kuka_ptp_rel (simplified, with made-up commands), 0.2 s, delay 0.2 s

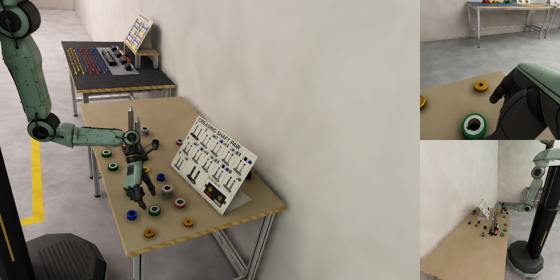R joints 31 -2 90 -47 -81 128, 373 -373 64, 30 -42 -85, -81 -59 0, 46, tips 20 11 149, 19 100 150, 8 53 90, -13 48 80. Torso joints 787. Base. Camera -121 -1206 947, 59 62 -51, 77 -63 13

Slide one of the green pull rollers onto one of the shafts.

PTP_REL {A1 0.60, A2 1.59, A3 -4.49, A4 -0.37, A5 2.41, A6 1.73}
GRIP(37.8)
SET_thumb({thumb_x 0.3, thumb_y 2.1, thumb_z 0.0})
SET_index({index_x 0.0, index_y -2.0, index_z 0.0})
